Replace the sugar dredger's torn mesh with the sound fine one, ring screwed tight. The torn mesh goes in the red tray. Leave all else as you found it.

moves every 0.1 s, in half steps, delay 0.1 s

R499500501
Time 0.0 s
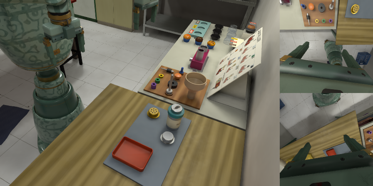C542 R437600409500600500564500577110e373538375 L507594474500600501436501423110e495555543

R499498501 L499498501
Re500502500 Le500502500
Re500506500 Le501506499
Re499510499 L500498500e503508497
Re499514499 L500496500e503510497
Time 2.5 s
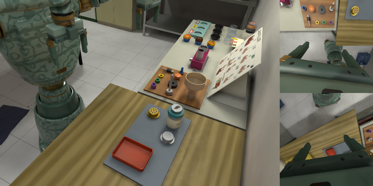C542 R441600408500600500564500576110e376550373 L510594473500600501436500423110e500564540

B518506500
B520507500
B521508500
B522508500
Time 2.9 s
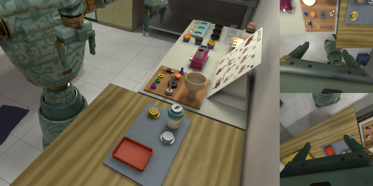C542 R449600405500600500564500576110e384550371 L519594469500600501436501423110e507564537

B523509500
B524509500
B525509500
B524509500
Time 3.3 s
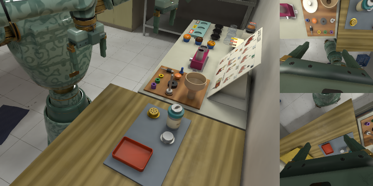C542 R459600401500600500564500576110e394550367 L529594466500600501436500423110e518564533

B524509500
B523508500
B521508501
B519507501
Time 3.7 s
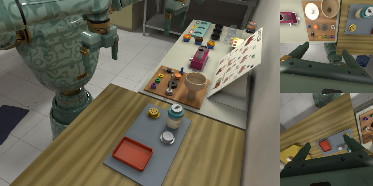C542 R470600397500600500564500577110e405550363 L540595462500600501436500423110e528564529

B518507500
B516506500
B513505500
B511503500
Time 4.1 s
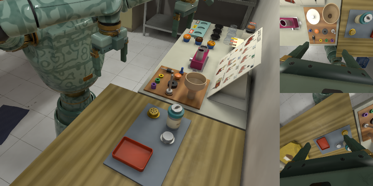C542 R478600395500600500564500577110e413550360 L547595460500600501436500423110e536564527

B508502500
B504502500
hold
R497498503
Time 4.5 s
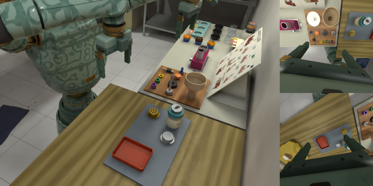C542 R480600393500600500564500577110e416550359 L550595458500600501436500423110e540564525

hold
hold
hold
hold
